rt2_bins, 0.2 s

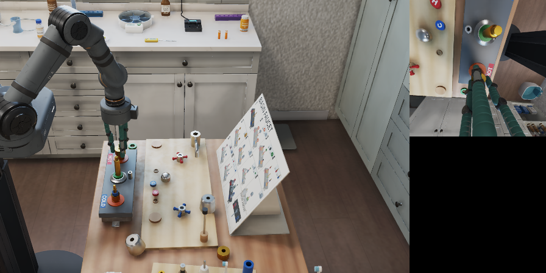R 368 83 94, 0 0 -100, -61 -79 0, 36. Base. Camera 532 -1168 1093, 9 79 -60, 100 -8 4

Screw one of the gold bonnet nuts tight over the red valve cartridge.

0 128 128 128 128 128 48 195 128 128 128
